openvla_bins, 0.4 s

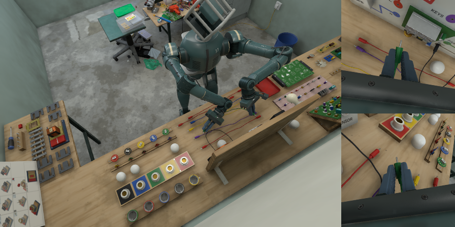R 223 101 1138, -58 79 17, -80 -53 -27, 13. L 476 -7 1036, 40 71 58, -73 63 -27, 13. Base. Camera 1145, -8 -48 -88

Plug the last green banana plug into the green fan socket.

133 124 124 136 79 103 0 105 149 125 136 128 146 0 128 128 128
